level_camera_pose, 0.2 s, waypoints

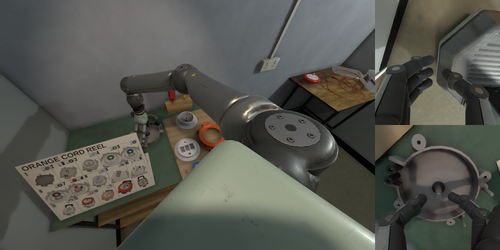R -252 675 502, 0 100 -2, -17 -2 -99, 35, tips 0 -28 145, 23 103 129, 0 26 146, -23 100 132. L -245 1103 -232, 0 100 1, 69 -1 72, 13, tips 0 17 145, 23 -15 147, 0 -15 147, -23 -15 147. Base. Head -46 52. Camera 1537, 0 79 62, 100 0 0
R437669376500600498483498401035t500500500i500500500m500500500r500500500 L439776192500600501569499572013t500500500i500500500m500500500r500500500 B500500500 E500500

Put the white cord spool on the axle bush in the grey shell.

R444664378500600497475497403032t500502500i500499500m500497500r500503498 L439776192500600501569499572014i500499500m500499500r500499500
